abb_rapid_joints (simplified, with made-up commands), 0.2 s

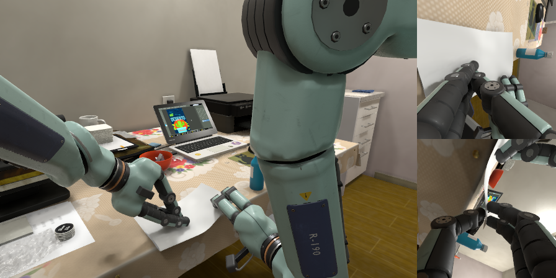R joints -49 103 -17 112 107 -105 27, 540 -116 39, 90 -44 -6, 25 37 90, 0, tips 0 -13 176, 15 9 177, -15 9 177. L joints 24 78 35 82 -22 44 69, 610 -37 45, -12 -76 -64, -11 -63 77, 0, tips 0 -25 175, 15 -25 191, -15 -25 191. Torso joints 577. Camera 238 325 362, 60 -75 -29, -78 -63 1
T_ROB_R: MoveAbsJ [-48.9,102.7,-17.3,111.6,107.4,-105.5,26.6], v10, fine, tool0;
T_ROB_R: g_MoveTo 0.0;
T_ROB_R: Set_thumb [0.0,-12.7,176.2];
T_ROB_R: Set_index [15.2,9.0,177.2];
T_ROB_R: Set_middle [-15.2,8.8,177.0];
T_ROB_L: MoveAbsJ [23.8,77.7,34.6,82.5,-22.1,43.5,69.0], v10, fine, tool0;
T_ROB_L: g_MoveTo 0.0;
T_ROB_L: Set_thumb [0.0,-24.6,174.8];
T_ROB_L: Set_index [15.2,-24.6,191.1];
T_ROB_L: Set_middle [-15.2,-24.7,190.6];
Set_torso [576.8];

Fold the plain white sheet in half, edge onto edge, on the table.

T_ROB_R: MoveAbsJ [-50.1,103.2,-17.8,111.8,109.2,-109.2,17.0], v100, fine, tool0;
T_ROB_R: Set_thumb [0.0,-10.9,175.2];
T_ROB_R: Set_index [15.2,9.2,177.0];
T_ROB_R: Set_middle [-15.2,8.4,176.9];
T_ROB_L: MoveAbsJ [23.8,77.9,34.5,82.2,-22.1,43.7,68.9], v10, fine, tool0;
T_ROB_L: Set_thumb [0.0,-41.9,163.2];
T_ROB_L: Set_index [15.2,-2.1,186.6];
T_ROB_L: Set_middle [-15.2,-11.0,188.5];
